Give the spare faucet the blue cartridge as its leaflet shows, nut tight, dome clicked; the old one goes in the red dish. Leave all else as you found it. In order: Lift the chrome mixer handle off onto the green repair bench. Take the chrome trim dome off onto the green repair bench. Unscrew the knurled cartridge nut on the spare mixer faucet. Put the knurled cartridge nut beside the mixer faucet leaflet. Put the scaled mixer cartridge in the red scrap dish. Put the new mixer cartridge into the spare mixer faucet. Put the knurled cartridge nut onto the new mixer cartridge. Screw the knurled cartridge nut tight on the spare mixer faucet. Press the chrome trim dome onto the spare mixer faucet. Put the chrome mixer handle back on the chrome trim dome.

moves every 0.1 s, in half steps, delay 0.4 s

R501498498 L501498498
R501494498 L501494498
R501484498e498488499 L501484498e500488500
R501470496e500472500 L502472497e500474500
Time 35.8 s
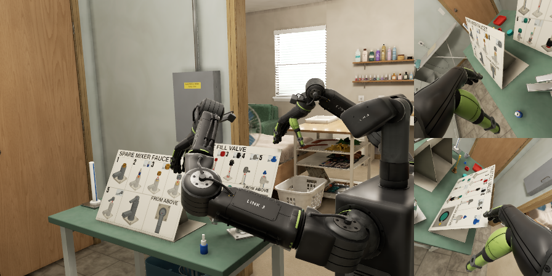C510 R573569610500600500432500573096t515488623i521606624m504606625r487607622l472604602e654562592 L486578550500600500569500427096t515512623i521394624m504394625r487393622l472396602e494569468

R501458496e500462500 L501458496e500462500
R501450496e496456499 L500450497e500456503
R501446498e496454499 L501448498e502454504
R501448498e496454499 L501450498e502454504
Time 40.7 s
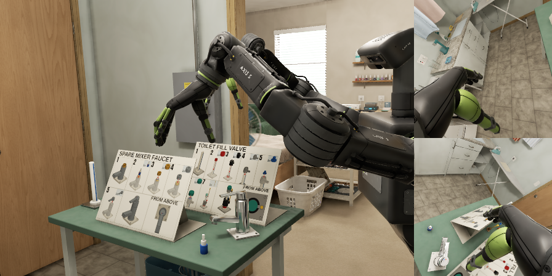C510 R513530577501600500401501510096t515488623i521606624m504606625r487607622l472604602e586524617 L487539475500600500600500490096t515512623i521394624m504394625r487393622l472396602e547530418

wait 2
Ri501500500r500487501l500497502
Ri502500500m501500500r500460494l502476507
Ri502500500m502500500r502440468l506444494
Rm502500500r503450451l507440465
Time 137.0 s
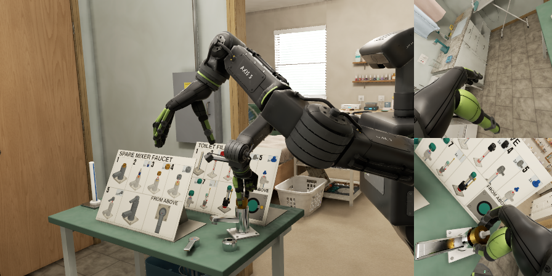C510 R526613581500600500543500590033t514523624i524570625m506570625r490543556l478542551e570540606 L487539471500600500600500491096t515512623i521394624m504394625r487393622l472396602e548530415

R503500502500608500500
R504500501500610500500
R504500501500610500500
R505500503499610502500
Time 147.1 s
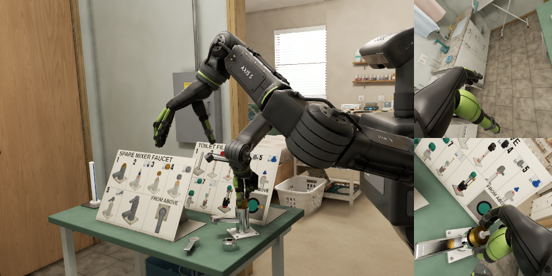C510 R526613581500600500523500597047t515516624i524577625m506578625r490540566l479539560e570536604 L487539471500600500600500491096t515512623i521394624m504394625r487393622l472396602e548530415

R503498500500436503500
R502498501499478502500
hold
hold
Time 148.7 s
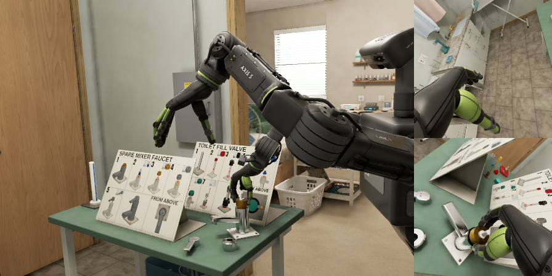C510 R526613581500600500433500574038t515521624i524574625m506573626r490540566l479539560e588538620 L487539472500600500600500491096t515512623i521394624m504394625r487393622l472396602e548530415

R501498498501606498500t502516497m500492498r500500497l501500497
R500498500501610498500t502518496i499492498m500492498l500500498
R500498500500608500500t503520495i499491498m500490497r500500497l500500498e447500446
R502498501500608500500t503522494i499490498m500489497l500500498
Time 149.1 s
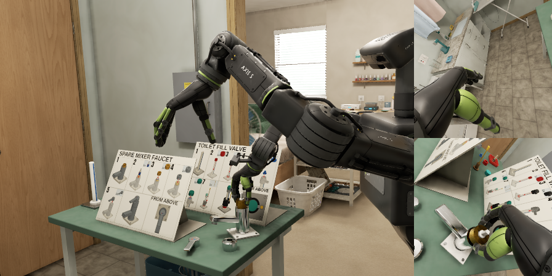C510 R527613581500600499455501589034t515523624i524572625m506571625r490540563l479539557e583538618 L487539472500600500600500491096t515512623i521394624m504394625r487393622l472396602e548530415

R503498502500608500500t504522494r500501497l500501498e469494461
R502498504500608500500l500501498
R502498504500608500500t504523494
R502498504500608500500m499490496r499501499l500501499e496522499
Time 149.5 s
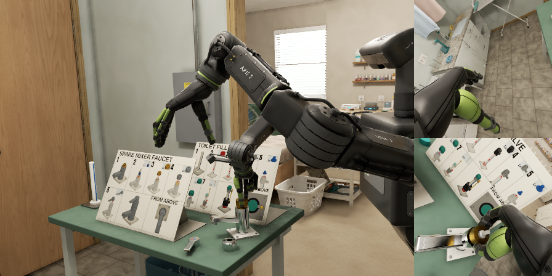C510 R526613580500600500543500590034t514523624i524572625m506570625r490540559l479539554e569540605 L487539471500600500600500491096t515512623i521394624m504394625r487393622l472396602e548530415

R504498505500608500500
R504498505500608500500
R504498505499610502500r500501499l500501499
R507498505499610502500e535506541
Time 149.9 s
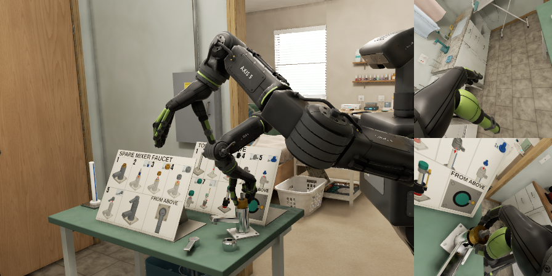C510 R526613580500600500595500532033t514522624i524571625m506570625r490541557l478541552e566542602 L487539471500600500600500491096t515512623i521394624m504394625r487393622l472396602e548530415

R507498505499608502500e549508552
R507498505500608500500
R508498503499610502500
R506498502499610502500
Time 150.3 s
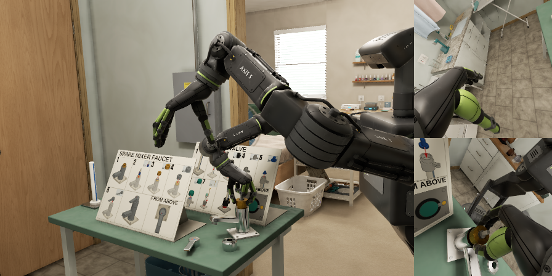C510 R526613580500600500589500454033t514522624i524571625m506570625r490542556l478542551e571545608 L486539471501600500600500491096t515512623i521394624m504394625r487393622l472396602e548530415

R506498502499610502500t507523494r500501500
R507498500499600502500
R507496500497564500500
hold
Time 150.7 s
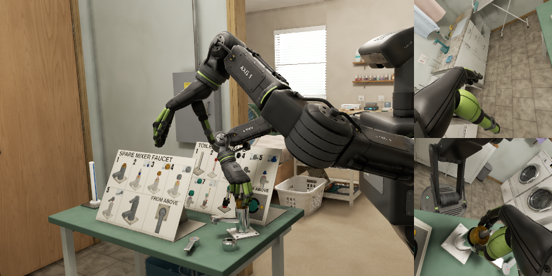C510 R526613580500600501529501404033t513522624i524571625m506570625r490542556l478542551e586546621 L487539472501600500600500491096t515512623i521394624m504394625r487393622l472396602e548530414

hold
R507498497500500503500
hold
hold
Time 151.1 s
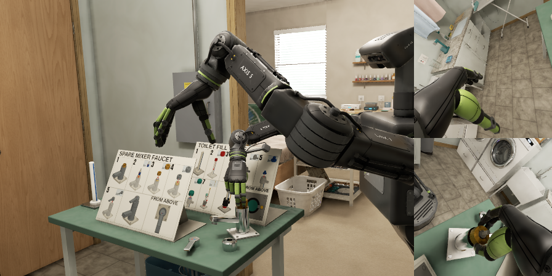C510 R526613581501600500481500402033t513523624i524571625m506571625r490543556l478542551e597546627 L487539472500600500600500491096t515512623i521394624m504394625r487393622l472396602e548530415

R507498497500498500500t505517496i499492499m500492498
R506498499500496500500t502506499i499497499m500497499
R507498497502494501500t500499500i500501500m500501500
R507498497502486501500t500497500i500503500m500503500
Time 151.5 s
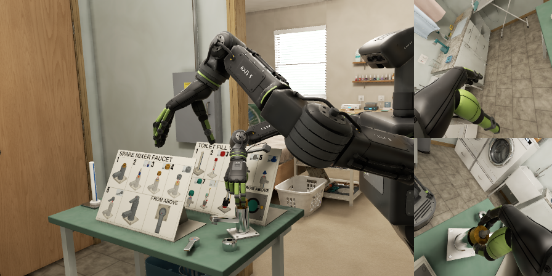C510 R526613581500600500480500402034t514523624i524571625m506571625r490543556l478542551e597546627 L487539472501600500600499490096t515512623i521394624m504394625r487393622l472396602e548530415

R506498499502450501500t500495500i500505500m500505500e454498478
R502500501502412501500t501494500i500506500m501506500r500498503l501498503
R498498499500394500500t501496500i500503500r500497504l500499503
R500498497500390500500m501502500r500498507l501498506
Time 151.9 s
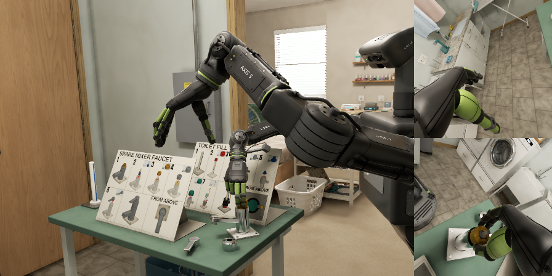C510 R526613581500600500484500401037t514521624i524573625m505572625r490543556l478542551e597546627 L487539472500600500600500491096t515512623i521394624m504394625r487393622l472396602e548530415

R501498498500392500500l500499504e420498437
R504498498502390501500m500499500r500499503
R504496498502390501500r500500502l500500502
R503496500503388500500r500500502
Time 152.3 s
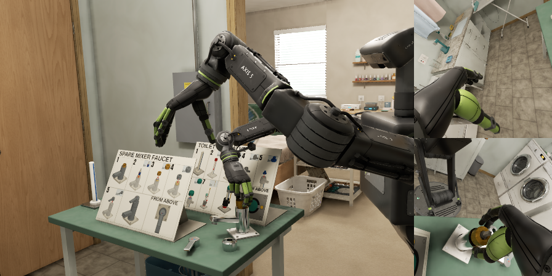C510 R527613581500600500545500411048t515515624i524578625m506579626r490541559l478541553e584547620 L487539472500600500600500491096t515512623i521394624m504394625r487393622l472396602e548530415

R500498500503390500500r500500502l501500502
R500498500502390501500
R503498500502390501500r500500501e488476479
R503498500502390501500
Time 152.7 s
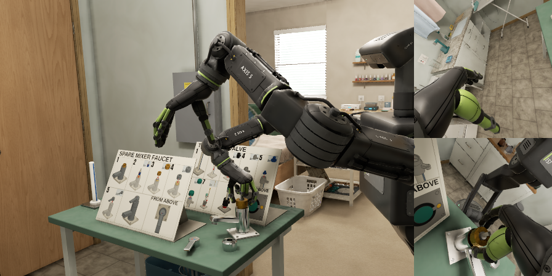C510 R527613580500600499596500470048t515515624i524578625m506578626r490540564l478540558e571546608 L487539471500600500600500491096t515512623i521394624m504394625r487393622l472396602e548530415

R503498500502390501500
R503496500500392500500
R501496498500394500500
R503498500501392498500e527478524
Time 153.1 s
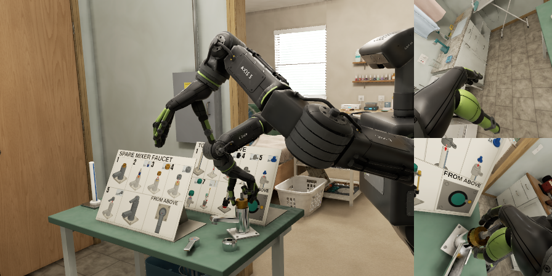C510 R526613580500600500587500550048t515515624i524578625m506578626r490540566l479540559e566543602 L487539471501600500600499491096t515512623i521394624m504394625r487393622l472396602e548530415

R503498500500392500500
R503498500500392500500
R503498500500392500500
R503498500500400503500e571520559
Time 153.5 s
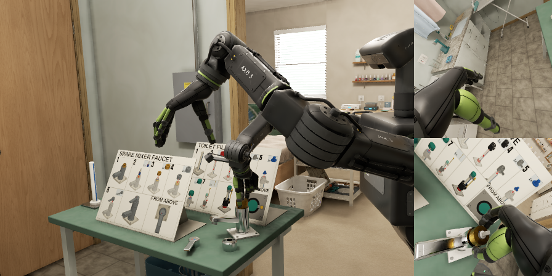C510 R526613581500600500513500599048t515515624i524578625m506578626r490540566l479540559e572537607 L487539471500600500600500491096t515512623i521394624m504394625r487393622l472396602e548530415

R503498500500438503500
hold
R500498497500498500500
hold
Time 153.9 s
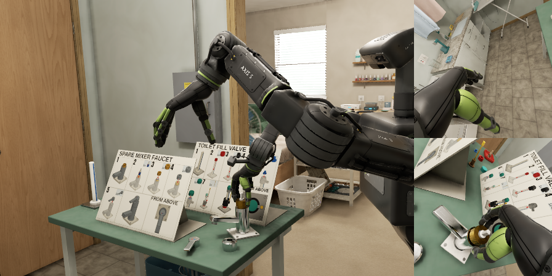C510 R526613581501600500446500584048t515515624i524578625m506578626r490540566l479540559e581535615 L487539471501600500600500491096t515512623i521394624m504394625r487393622l472396602e548530415

Rt500505500i500495500m500495500
hold
Rt500505500i500495500m500494500
R503498500500502500500t500504500i500499500m500494500
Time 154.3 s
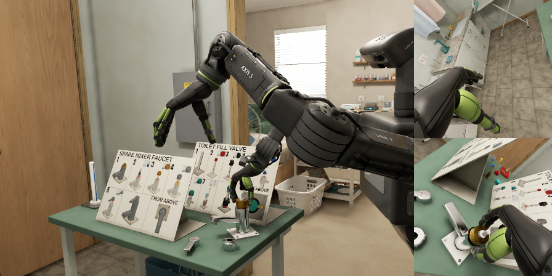C510 R526613581500600500432500573048t515515624i524578625m506578626r490540566l479540559e587538620 L487539471501600500600499491096t515512623i521394624m504394625r487393622l472396602e548530415

R503498500t500504500m500500499
R504498498500502500500t500501500m500501499
R504498498500504500500t501507498i499495499m500494498r500500499
R503498500500508500500t501515496i499490498m500489497r500500497l500500498
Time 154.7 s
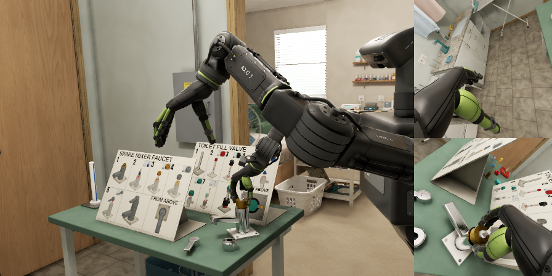C510 R526613581500600500432500573038t515521624i524574626m506573626r490540566l479540559e587538620 L487539472500600500600500491096t515512623i521394624m504394625r487393622l472396602e548530415

R501498498500518500500t501518496i499488498m499487497
R501498498500552500500r500500497l501500497
R503498500500588500500t502519496r500500497
R503498500500604500500t503520495m500490497r500500497l501501498
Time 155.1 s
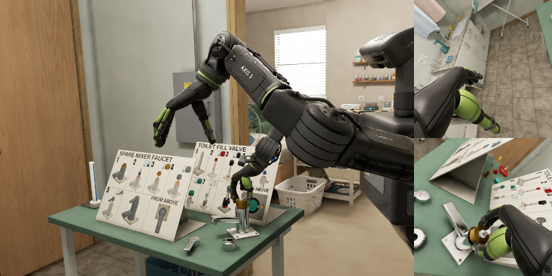C510 R527613581500600500434500575036t515523624i524573625m507573625r490540566l479540559e587538620 L487539471500600500600500491096t515512623i521394624m504394625r487393622l472396602e548530415

R501498498500608500500t503522494i498490498m500490497r500500497l500500498
R503498500500608500500r500500497l500500498e451508451
R502498501500608500500l500500498e458494451
R502498501500608500500i498489497r500501498l500501498
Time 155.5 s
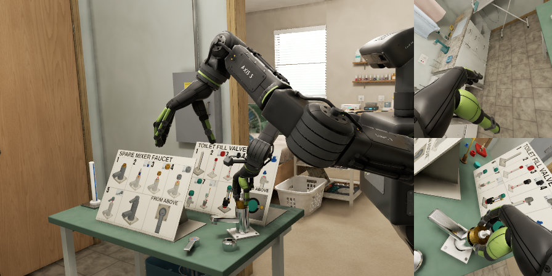C510 R526613581500600500474500597034t514522624i525571625m506570625r490540562l479540556e579538614 L487539471500600500600500491096t515512623i521394624m504394625r487393622l472396602e548530415

R503498502500608500500
R503498502500606500500
R503498502500608500500r500501499l500501499
R503498502499608502500e503520509
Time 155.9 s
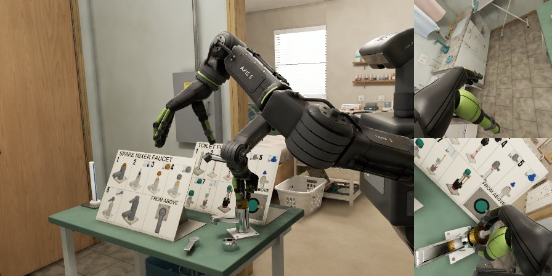C510 R526613580500600500552500585033t514523624i524571625m506570625r490540559l479540553e569539604 L487539471500600500600500491096t515512623i521394624m504394625r487393622l472396602e548530415

R505498503499606502500
R505498503499608502500t503523494r499501499
R505498503500610500500
R505498503500608500500
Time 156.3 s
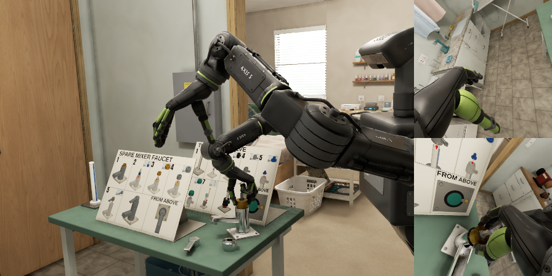C510 R526613580500600500598500522033t514522624i524571625m506570625r490541557l478541552e566544602 L487539471500600500600500491096t515512623i521394624m504394625r487393622l472396602e548530415

R506498502499608502500
R506498502500608503500
R506498502500608503500t506523494r500501499
R506498502499608502500
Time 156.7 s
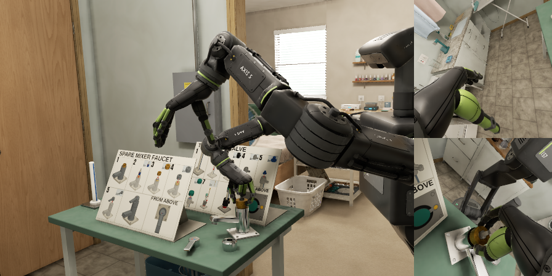C510 R526613580501600500584500446033t513522624i524571625m505570625r490542556l478542551e571547609 L487539471500600500600500491096t515512623i521394624m504394625r487393622l472396602e548530414

R504496501499600502500e578496542
R506496499499566502500
hold
hold
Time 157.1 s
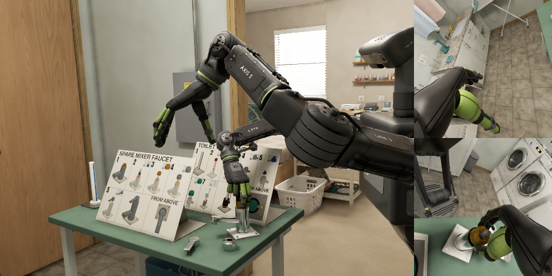C510 R526613580500600501520501402033t512522624i524571625m505570625r490542556l478542551e586548621 L487539471501600500600500491096t515512623i521394624m504394625r487393622l472396602e548530414

Rt507522494
Rt505517496i499492498m501492497
Rt501506499i500497499m500497499
R506498499t499499500i500501500m500501500
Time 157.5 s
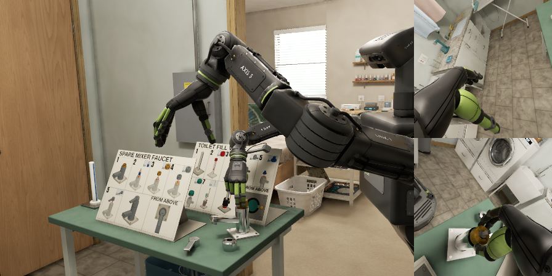C510 R526613581501600500481500402033t513523624i524571625m505571626r490543556l478542551e597547627 L487539472500600500600500491096t515512623i521394624m504394625r487393622l472396602e548530415

R506498499502494501500t499497500i500503500m500503500
R506498499502484501500t500495500i500505500m500505500
R503498500502450501500t502494500i500506500m500506500r500498504l501498502
R500498500502412501500i500503500r500499504l500499503
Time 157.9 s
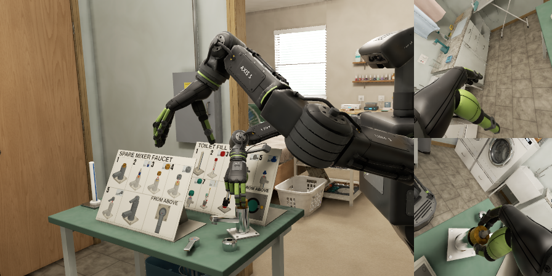C510 R526613581501600500481500402035t513522624i524572625m505572626r490543556l478542551e597547627 L487539472501600500600499491096t515512623i521394624m504394625r487393622l472396602e548530415

R500500497500394500500t502498500m501501499r500498507l500498506e409502446
R501498496500390500500
R502496497500388500500m501499500r500500504l500500503
R504496498502390501500r500500502l501500502
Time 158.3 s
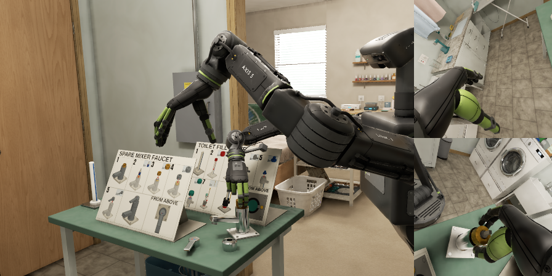C510 R527613581500600500506500400047t513516624i524578625m505578626r490541558l479541552e594548625 L487539472500600500600500491096t515512623i521394624m504394625r487393622l472396602e548530415

R504498498502390501500r500500502
R504498498503388500500e452490447
R501498498503388500500r500500501l500500501
R501496498502390501500r500500501e475464463
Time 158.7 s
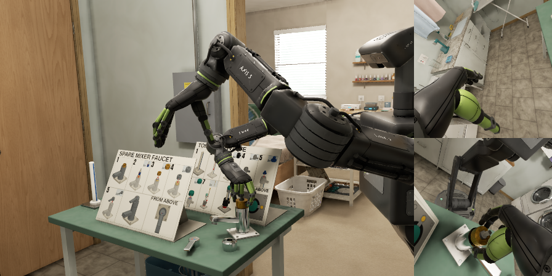C510 R526613581500600499576499435048t515515624i524578625m506578625r490541564l478540558e577548614 L486540472501600500600499491096t515512623i521394624m504394625r487393622l472396602e548530415

R501496498502392501500
R502496501502390501500
R503498500503390500500e506474499
R503498500500390500500
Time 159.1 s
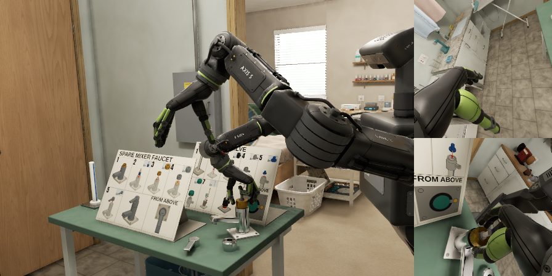C510 R527613580500600499599500511048t515515624i524578625m507578625r490540566l479539559e567547605 L487539471501600500600500491096t515512623i521394624m504394625r487393622l472396602e548530415

R503498500500392500500
R503498500500392500500
R503498500500390500500
R503498500500392500500
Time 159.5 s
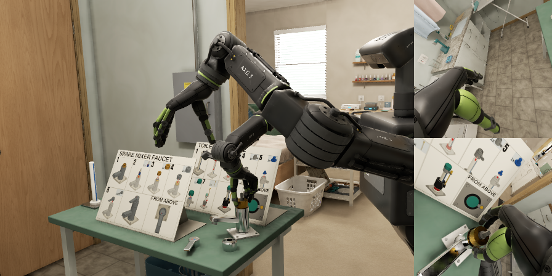C510 R526613580500600500552500586048t515515624i524578625m507578625r490540566l478539560e568538603 L487539471501600500600500491096t515512623i521394624m504394625r487393622l472396602e548530415

R503498500500392500500e563508556
R503498500502400501500e571522562
R503496500500438503500
R501496498499478502500
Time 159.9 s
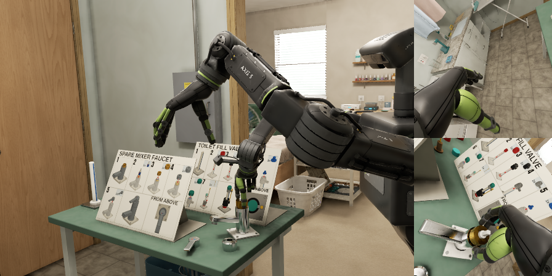C510 R526613581500600500483500599048t515515624i524578625m507578625r490540566l478539560e574535609 L487539471501600500600500491096t515512623i521394624m504394625r487393622l472396602e548530415

hold
hold
hold
hold
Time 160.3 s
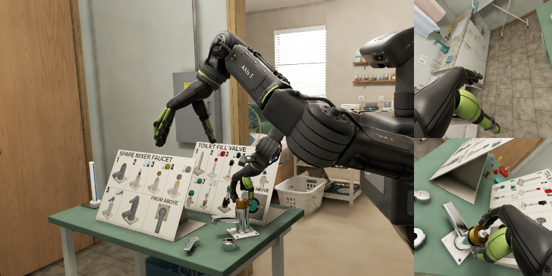C510 R527613581500600500431500573048t515515624i524578625m507578625r490540566l478539560e588538620 L487539472500600500600500491096t515512623i521394624m504394625r487393622l472396602e548530415

R504498501t500505500i500495500m500495500
hold
R503498500500502500500i500495500m500495500
Rt500504500i499500500m500495500
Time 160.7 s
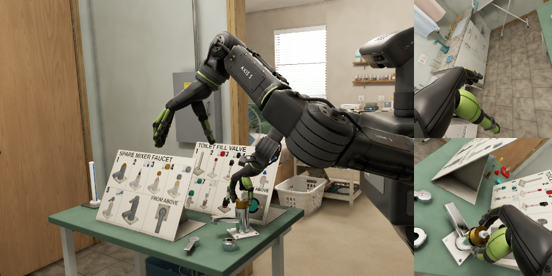C510 R526613580500600500432500573048t515515624i524578625m507578625r490540566l478539560e587538620 L487539471501600500600499491096t515512623i521394624m504394625r487393622l472396602e548530415

Rm500499500
R502500497500502500500t500504500
R502500497500508500500t500503500i500498500m500497499
R503498500500518500500t501510498i500493499m499491497r500500498l500500498
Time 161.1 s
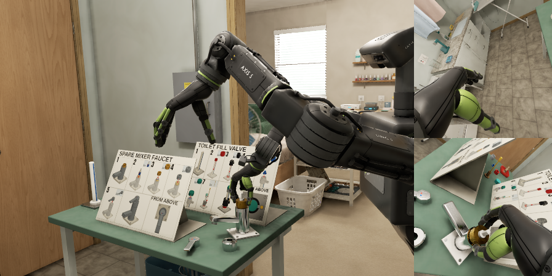C510 R526613581500600500432500574039t515520624i524574625m507573626r490540566l478539560e588538620 L487539472500600500600500491096t515512623i521394624m504394625r487393622l472396602e548530415

R503498500500552500500t502518495i499489498m499487496r500500497l501500497
R501498498500588500500r500500497
R501498498501606498500t501514497i499494499m500492498r500500497l501501497
R501498498501608498500t501515497i499494499r500500497
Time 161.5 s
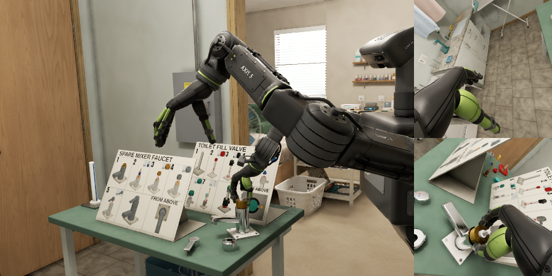C510 R527613581500600500436500577037t515522624i524574625m507573626r490540566l478539559e587538620 L487539472500600500600500491096t515512623i521394624m504394625r487393622l472396602e548530415

R502498501501610498500t502518496i499493499m500491498r500500497l500500498e449510450
R502498501500608500500t502520495i499491499m500490497r500500497l500500498e460498455
R503498502502608501500t503521494i499491498m500489496l500500498
R502498501502608501500r500501497l500501498
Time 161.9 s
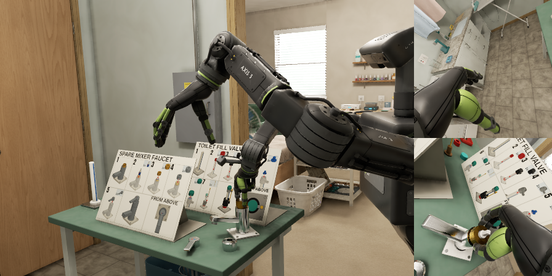C510 R527613581500600500494500600034t515523624i524572625m506571625r490540562l479540556e576539612 L487539471500600500600500491096t515512623i521394624m504394625r487393622l472396602e548530415

R503498502500608500500l500501498
R502498504499608502500
R504498505499608502500
R505498503500606500500r500501499l500501499
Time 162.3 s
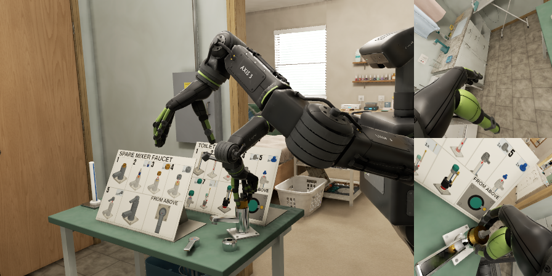C510 R526613580500600500568500573034t515522624i524572625m506570625r490540559l479540553e567541603 L487539471500600500600500491096t515512623i521394624m504394625r487393622l472396602e548529415

R505498503500608500500
R505498503499608502500
R505498503499608502500t503522494m499491497r499502499
R505498503500608500500e557502552
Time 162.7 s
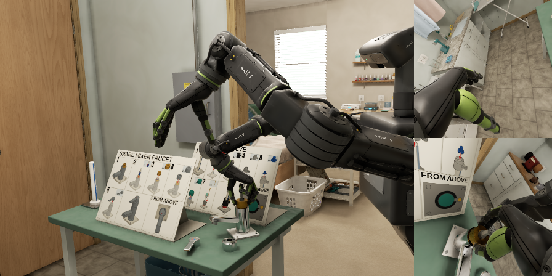C510 R526613580500600500600500503034t514522624i524571625m506570625r490541557l478541551e567546604 L487539471500600500600500491096t515512623i521394624m504394625r487393622l472396602e548530415

R506498502500608500500
R506496502500610503500
R506496502500610503500t508522495m500489497
R504496501499602502500
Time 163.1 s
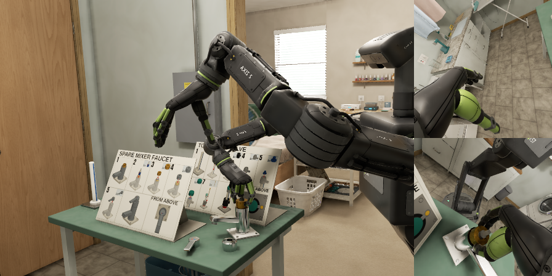C510 R526613580500600500572500430034t513522624i524571625m506570625r490543556l478542551e574549612 L487539471500600500600500491096t515512623i521394624m504394625r487393622l472396602e548530414

R506496499498564503500t514521495m500488496
hold
R506498499500506503500
Rt514521494i498491498
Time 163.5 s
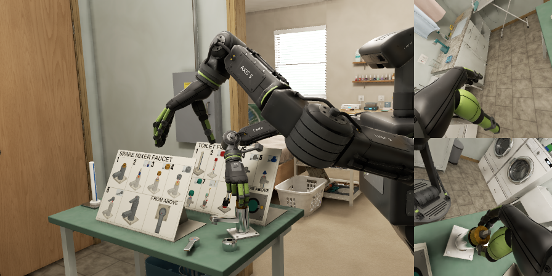C510 R526613581501600501500501400032t507524623i524571625m506571626r490543556l478542551e591549624 L487539472500600500600500491096t515512623i521394624m504394625r487393622l472396602e548530415

R507498497500500500500
hold
hold
R508500499502520501500e514490505
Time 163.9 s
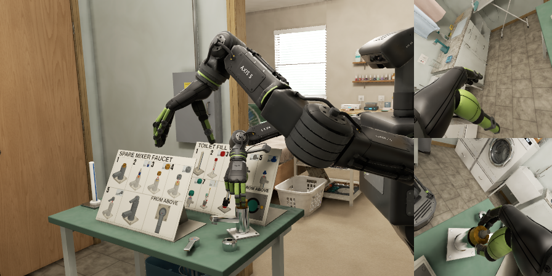C510 R526613581500600500481500402033t510524624i524572625m506571625r490543556l478542551e598549627 L486539472501600500600499491096t515512623i521394624m504394625r487393622l472396602e548530415

R508500499502542501500t514521494i498490498
R508500499502562501500
R508500499502576501500
R504500498499556502500
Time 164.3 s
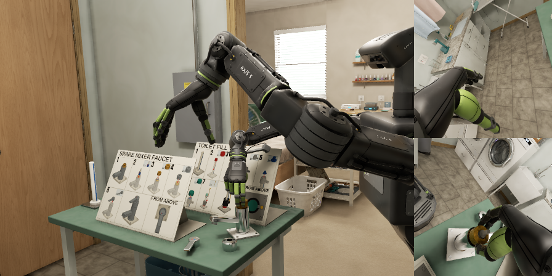C510 R526613581500600499475500403032t511524623i524572625m506571625r490543556l478542551e599548627 L486539472501600500600499491096t515512623i521394624m504394625r487393622l472396602e548530415

R499500502500524503500t505520494i498492498m499485495
R497500505t498515496m499484495
hold
R497500505500502503500t497513497i499495499m500487496
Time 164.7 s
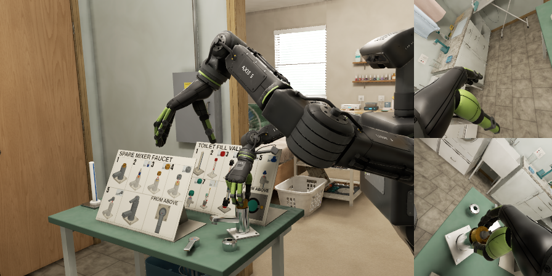C510 R527613580501600500439501421030t522527623i524570625m506573626r490543556l478542551e606547630 L487539471500600500600500491096t515512623i521394624m504394625r487393622l472396602e548530415

Rt499506499i499498500m500495499
Rt501500500i500501500m500501500
Rt501498500i500503500m500503500
R498500506t500496500i500505500m500505500
